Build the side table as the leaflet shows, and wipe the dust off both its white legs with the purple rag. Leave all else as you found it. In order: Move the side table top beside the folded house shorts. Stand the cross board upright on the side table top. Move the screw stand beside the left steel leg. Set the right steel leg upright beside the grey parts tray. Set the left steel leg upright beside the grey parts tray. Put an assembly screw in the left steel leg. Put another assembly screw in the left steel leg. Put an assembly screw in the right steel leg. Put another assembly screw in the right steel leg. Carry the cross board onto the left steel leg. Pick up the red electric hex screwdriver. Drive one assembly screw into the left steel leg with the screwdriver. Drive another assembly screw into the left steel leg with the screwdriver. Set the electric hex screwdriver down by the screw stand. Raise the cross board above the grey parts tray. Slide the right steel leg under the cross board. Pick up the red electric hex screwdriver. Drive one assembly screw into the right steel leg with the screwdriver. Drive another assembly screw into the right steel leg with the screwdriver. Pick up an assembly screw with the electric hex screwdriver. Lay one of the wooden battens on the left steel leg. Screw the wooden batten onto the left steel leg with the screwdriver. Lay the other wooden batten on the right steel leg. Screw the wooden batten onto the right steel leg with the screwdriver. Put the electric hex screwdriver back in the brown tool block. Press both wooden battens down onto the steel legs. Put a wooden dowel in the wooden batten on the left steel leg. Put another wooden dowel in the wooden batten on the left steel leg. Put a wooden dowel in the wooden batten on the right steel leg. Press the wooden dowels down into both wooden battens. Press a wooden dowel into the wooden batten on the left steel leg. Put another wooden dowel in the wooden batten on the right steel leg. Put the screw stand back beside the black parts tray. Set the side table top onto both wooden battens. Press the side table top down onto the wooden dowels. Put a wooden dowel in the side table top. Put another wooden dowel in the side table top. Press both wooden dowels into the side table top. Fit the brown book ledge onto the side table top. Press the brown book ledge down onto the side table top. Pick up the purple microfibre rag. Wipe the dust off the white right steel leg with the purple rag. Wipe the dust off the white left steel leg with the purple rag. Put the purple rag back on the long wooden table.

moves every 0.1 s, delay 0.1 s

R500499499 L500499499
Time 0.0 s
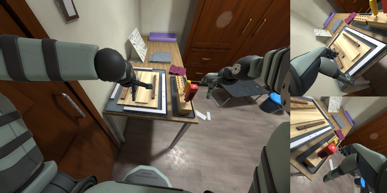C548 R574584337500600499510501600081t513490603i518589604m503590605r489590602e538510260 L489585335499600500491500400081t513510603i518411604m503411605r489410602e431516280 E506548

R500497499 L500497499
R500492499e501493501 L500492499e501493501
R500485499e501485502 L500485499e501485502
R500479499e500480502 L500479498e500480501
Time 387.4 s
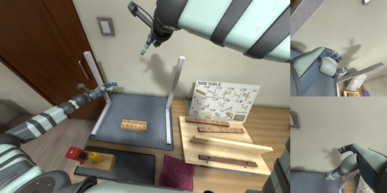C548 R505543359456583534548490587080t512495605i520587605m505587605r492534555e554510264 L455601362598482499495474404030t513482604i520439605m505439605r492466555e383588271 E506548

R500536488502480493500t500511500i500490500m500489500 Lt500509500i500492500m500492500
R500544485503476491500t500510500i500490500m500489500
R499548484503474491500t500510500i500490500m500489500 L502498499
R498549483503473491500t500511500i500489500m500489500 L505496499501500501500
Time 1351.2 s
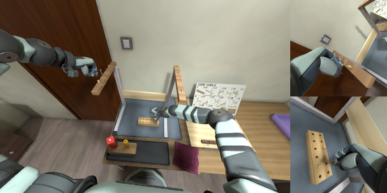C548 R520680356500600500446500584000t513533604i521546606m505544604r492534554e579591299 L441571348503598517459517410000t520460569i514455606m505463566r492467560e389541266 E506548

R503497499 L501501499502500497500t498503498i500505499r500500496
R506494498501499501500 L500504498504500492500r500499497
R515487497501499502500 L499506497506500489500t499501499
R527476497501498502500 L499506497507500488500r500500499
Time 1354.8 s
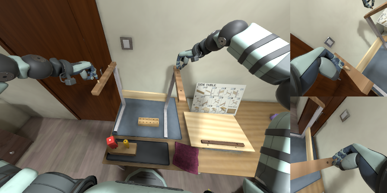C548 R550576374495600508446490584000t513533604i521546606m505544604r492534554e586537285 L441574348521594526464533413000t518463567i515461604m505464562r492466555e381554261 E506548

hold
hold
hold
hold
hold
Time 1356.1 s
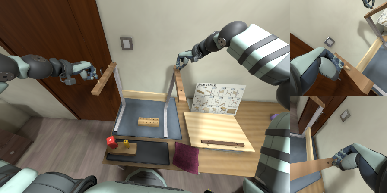C548 R550576374495600508446490584000t513533604i521546606m505544604r492534554e588537284 L441574348521594526464532412000t518463567i515461604m505464562r492466555e381554261 E506548

R500503494
R501503497
R501503498
R501503499
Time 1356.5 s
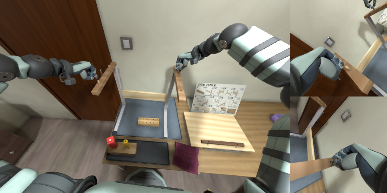C548 R549578372495600508446490584000t513533604i521546606m505544604r492534554e589537284 L441574348521594526464533412000t518463567i515461604m505464562r492466555e381554262 E506548

R500502500
hold
R501501499
hold
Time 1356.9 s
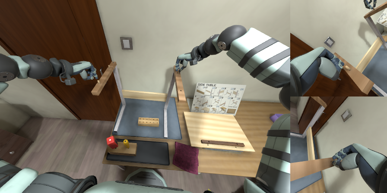C548 R549578372495600508446490584000t513533604i521546606m505544604r492534554e589538284 L441574348521594526464533412000t518463567i515461604m505464562r492466555e382554262 E506548

R502502499
hold
R501502499
R501502499
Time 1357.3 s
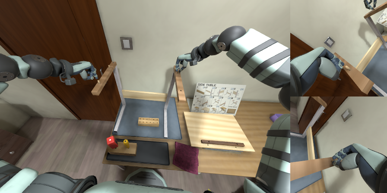C548 R549579373495600508446490584000t513533604i521546606m505544604r492534554e589538284 L441574348521594526464533412000t518463567i515461604m505464562r492466555e382554262 E506548

R501503499
R501503498
hold
hold
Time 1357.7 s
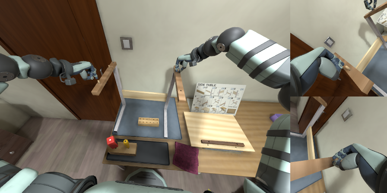C548 R549580373495600508446490584000t513533604i521546606m505545604r492534554e590538284 L441574348521594526464532412000t518463567i515461604m505464562r492466555e382554262 E506548

hold
R501500499
hold
hold
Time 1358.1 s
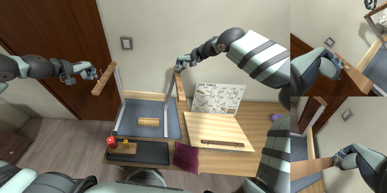C548 R549580373495600508446490584000t513533604i521546606m505545604r492534554e590538284 L441574348521594526464533412000t518463567i515461604m505464562r492466555e382554262 E506548

R501499498
R501497498501500501500
R502497498502500506500
R503498498504500510500e519516497
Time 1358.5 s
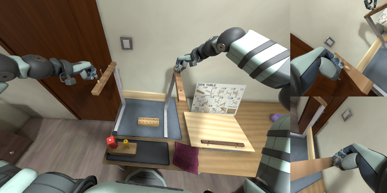C548 R549579373493599509446489584000t513533604i521546606m505545605r492534554e592539283 L441574348521594526464532412000t518463567i515461604m505464562r492466555e382554261 E506548

R505499497505500512500
R505499497505500512500
R503500497503500508500
hold
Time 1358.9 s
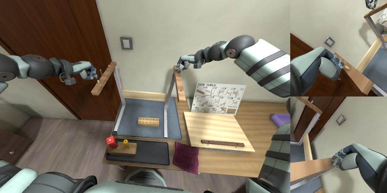C548 R550579372478597515449476583000t513533604i521546606m505545605r492534554e599545281 L441574348521594526464532412000t518463567i515461604m505464562r492466555e381554261 E506548

R499500499
R499501499
hold
hold
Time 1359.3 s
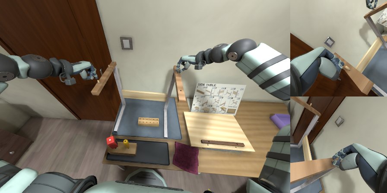C548 R550580372476596515450474582000t513533604i521546606m505545605r492534554e601546281 L441574348521594526464533412000t518463567i515461604m505464562r492466555e382554261 E506548

hold
hold
R500499499
R499499499
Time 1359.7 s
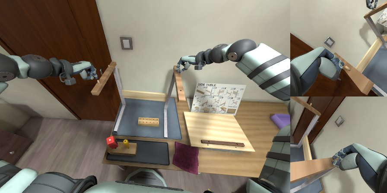C548 R550580372476596515450474582000t513533604i521546606m505545605r492534554e600546281 L441574348521594526464532412000t518463567i515461604m505464562r492466555e381554262 E506548

R499500499
hold
R500501498
R501501498
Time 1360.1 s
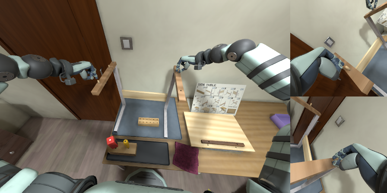C548 R549580372476596515450474582000t513533604i521546606m505545605r492534554e600546281 L441574348521594526464532412000t518463567i515461604m505464562r492466555e381554261 E506548

R501501499
R501501499
R500501498
R501502498t500501500
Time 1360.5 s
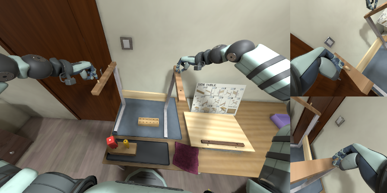C548 R549580372476596515449474582000t513533604i521546606m505545605r492534554e600546281 L441574348521594526464532412000t518463567i515461604m505464562r492466555e381554262 E506548

R501502499
hold
hold
hold
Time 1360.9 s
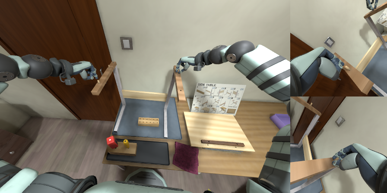C548 R549581372476596515450474582000t513533604i521546606m505545605r492534554e601547281 L441574348521594526464533412000t518463567i515461604m505464562r492466555e381554262 E506548

hold
hold
hold
R501502499
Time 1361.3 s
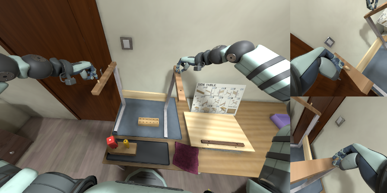C548 R549581372476596515450474582000t513533604i521546606m505545605r492534554e601547281 L441574348521594526464533412000t518463567i515461604m505464562r492466555e381554262 E506548

hold
R501503499
hold
hold
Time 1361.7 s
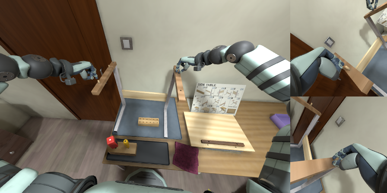C547 R549581373476596515450474582000t513533604i521546606m505545605r492534554e601547281 L441574348521594526464533413000t518463567i515461604m505464562r492466555e381554262 E506548

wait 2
Rt500499500i499499499m500501500
R502502499t500496500i500503499m500504500r500500501
Rt500492501i500507500m500508501
Rt500491501i500507500m500509501r500500501
Rt499490501i499506500r500500501
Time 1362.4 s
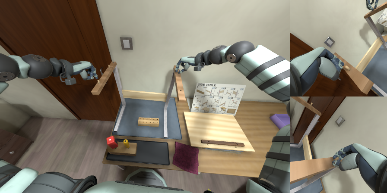C548 R550581372476596515449474582006t513532604i521551606m505550605r492534555e601547281 L441574348521594526464532412000t518463567i515461604m505464562r492466555e382554262 E506548

Rt499489501i499503500
Rt499489501
Rt499489502
Rt499489502
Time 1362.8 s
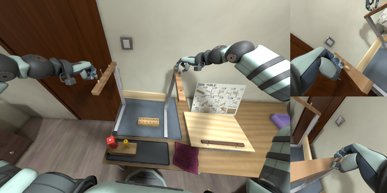C548 R550581372476596516450474582015t513528603i520555606m505555606r492534555e601547281 L441574348521594526464533412000t518463567i515461604m505464562r492466555e382554262 E506548

Rt499489502
Rt499489502
hold
R502502498t499489502
R502497498
R502492498500500500500
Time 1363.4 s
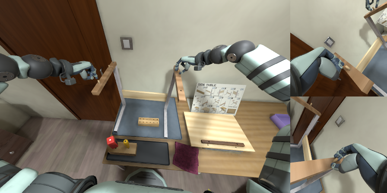C548 R550580372476596515450474582019t513523604i520555606m505555606r492534555e601546281 L441574348521594526464533412000t518463567i515461604m505464562r492466555e382554262 E506548

R501488498501500501500
R500484499503500501500t500504500
R500482499505500501500t501508499
R499483500507500501500
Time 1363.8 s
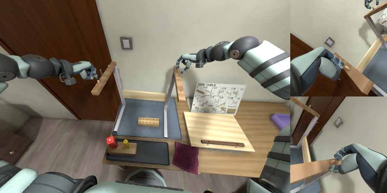C548 R550576372475595517450472582026t512516606i520555606m505555606r492534555e600545280 L441574348521594526464532412000t518463567i515461604m505464562r492466555e381554261 E506548

R500490500
hold
hold
hold
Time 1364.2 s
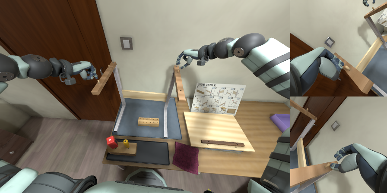C548 R550571373474594523450467580019t513523605i520555606m505555606r492534555e601544279 L441574348521594526464533412000t518463567i515461604m505464562r492466555e381554262 E506548

hold
hold
Rt503502500i501503500
Rt523513497i502521500m501510503r500499506
Rt539528487i503540495m501538502r499507528
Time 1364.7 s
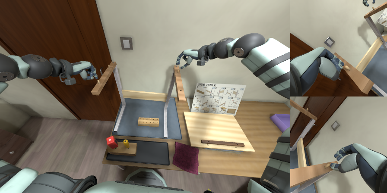C548 R549572373474594523450467580019t514524605i520556606m505555606r492534555e601544279 L441574348521594526464532412000t518463567i515461604m505464562r492466555e381554262 E506548

Rt538541474i502554481m499554494r496542544
Rt517547464i500540480m498557480r494579526
Rt497539468i499522484m498535481r495579497
Rt490524480i500508493m499516487
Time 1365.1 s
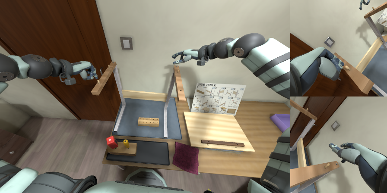C548 R549572373474594523450467580034t559563581i522609592m505610602r488573602e601544279 L441574348521594526464532412000t518463567i515461604m505464562r492466555e381554261 E506548

Rt495509492i499500500m500503497
Rt497495504i495481514m499484510r500496502
Rt495482511i492454522m499444515r502459517
Rt485470511i494433516m501419488r505424500
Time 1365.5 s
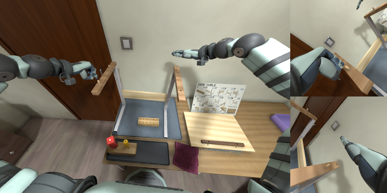C548 R549572373474594523450467580014t549583566i519606595m503614598r486615588e601544279 L441574348521594526464532412000t518463567i515461604m505464562r492466555e381554262 E506548

Rt475463502i498444505m502435464r506426468
Rt476468495i500467498m503469460r503457459
Rt483480495i500489498
Rt493491497i500497499m500498492
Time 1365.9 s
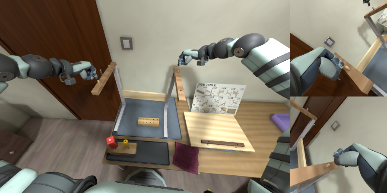C548 R549572373474594523450467580000t525544570i514543605m505538567r491534563e601544279 L441574348521594526464532412000t518463567i515461604m505464562r492466555e381554262 E506548

Ri501497499r500500495
R500501498t497498498i500499500r500500496 L501501499
R500505498i500499500 L501505499
R500508499 L500506499
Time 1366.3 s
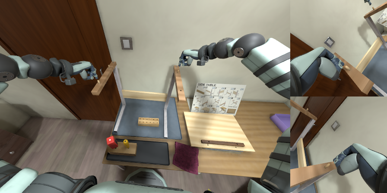C548 R549572373474594523450467580000t519538568i514541605m505536562r491533556e601545279 L441574348521594526464533413000t518463567i515461604m505464562r492466555e381554262 E506548

R501509499 L500503499
R501507498
R501503498
hold
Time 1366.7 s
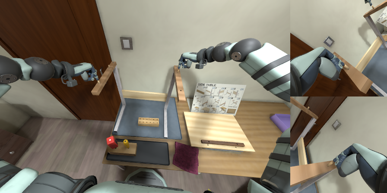C548 R549575373474594523450467580000t517537567i514541605m505536562r491533556e602546279 L441576348521594526464532412000t518463567i515461604m505464562r492466555e381555261 E506548

hold
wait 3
R501500498 L501500498
R501500496 L501501498
hold
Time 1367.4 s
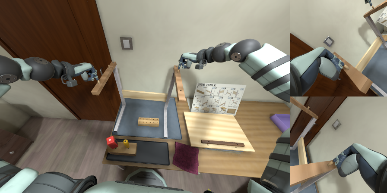C548 R549576373474594523450467580000t517537567i514541605m505536562r491533556e602546279 L441576348521594526464532412000t518463567i515461604m505464562r492466555e381555261 E506548

R501500498 L500501499
R501501499 L500501499
R501502499 L500501499
R500502498 L501501499
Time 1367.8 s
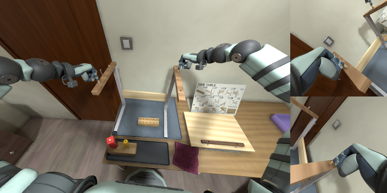C548 R550576373474594523450467580000t517537567i514541605m505536562r491533556e603546279 L441577348521594526464533412000t518463567i515461604m505464562r492466555e381555262 E506548

L501502498i500498501
R500501499
Ri500499500
R500501499
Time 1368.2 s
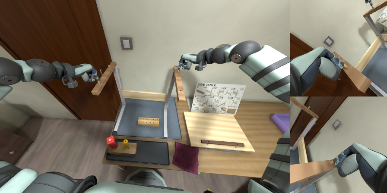C548 R550577373474594523450467580000t517537567i514541605m505536562r491533556e603546279 L441577348521594527464533413000t518463567i515459605m505464562r492466555e381556262 E506548

hold
hold
Li499499500
hold
Li499500500
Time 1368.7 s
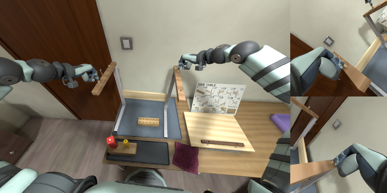C548 R549577373474594523450467580000t517537567i514540605m505536562r491533556e603546279 L441577348521594527464533413000t518463567i514459605m505464562r492466555e381556262 E506548

hold
Li500501500
Li499500500
hold
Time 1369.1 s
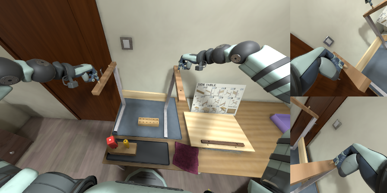C548 R550577373474594523450467580000t517537567i514541605m505536562r491533556e603546279 L441577348521594527464533413000t518463567i514460605m505464562r492466555e381556262 E506548

R501502499 L500502499i500499500
Ri500499500 L500503500
R500503499 L500504500
R500504499 L500504499500500500500i499499500
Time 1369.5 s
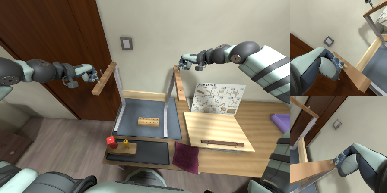C547 R550577373474594523450467580000t517537567i514541605m505536562r491533556e603547279 L441578349521594527464533413000t518463567i515461604m505464562r492466555e381556262 E506548

R500504499 L500504499
R500505499 L500505499
R501506499 L500506499
R501506499 L500506499
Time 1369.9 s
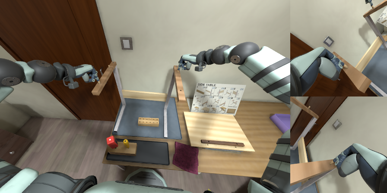C547 R549577373474594523450466580000t517537567i514540605m505536562r491533556e603547279 L441578349522594527464534413000t518463567i515461604m505464562r492466555e380556262 E506548

L500506499
R500506500
L500506500
Li499498501
